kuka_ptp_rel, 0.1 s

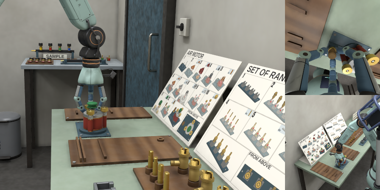R joints -16 19 124 -4 30 117, 364 110 51, -1 0 -100, -13 -99 0, 31, tips 0 -24 147, 21 10 147, -20 13 146. Torso joints 277. Base. Camera 225 -1052 364, 27 94 -22, 96 -26 4

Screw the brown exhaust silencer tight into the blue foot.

GRIP(29.0)
SET_thumb({thumb_x 0.0, thumb_y 2.9, thumb_z -0.1})
SET_index({index_x -2.4, index_y -0.5, index_z 0.3})
SET_middle({middle_x 3.0, middle_y -2.3, middle_z -0.1})
